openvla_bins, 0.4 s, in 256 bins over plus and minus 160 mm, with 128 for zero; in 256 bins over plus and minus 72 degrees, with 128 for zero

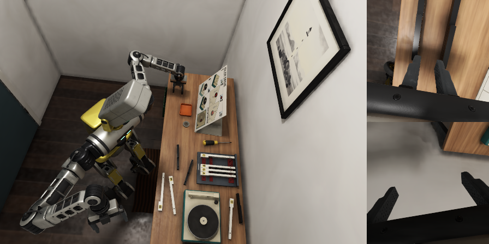R -302 430 980, 12 78 61, 93 -31 20, 110. L -41 -272 1706, -9 29 95, 99 13 5, 25. Base. Camera 1404, 11 -51 -85

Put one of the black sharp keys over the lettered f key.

128 128 128 128 128 128 255 112 80 147 130 125 123 59 128 128 128
